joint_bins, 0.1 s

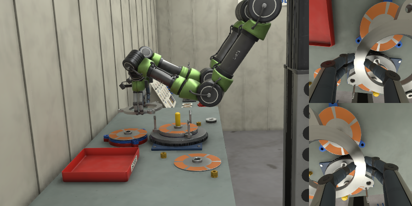R joints -9 27 92 40 -107 115, 602 -76 165, -1 -3 -100, 0 -100 3, 16, tips 0 -18 143, 12 15 147, -12 15 146. L joints -9 27 93 40 -108 116, 597 79 165, -1 3 -100, 0 -100 -3, 16, tips 0 15 144, 12 -19 147, -12 -18 146. Torso joints 673. Base. Camera 301 1611 519, 15 -97 -20, -99 -14 -6

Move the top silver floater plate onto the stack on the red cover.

129 136 108 126 137 120 3 128 128 128 128 128 128 128 128 128 129 137 107 126 137 119 2 128 128 128 128 128 128 128 128 128 128 128 128 128
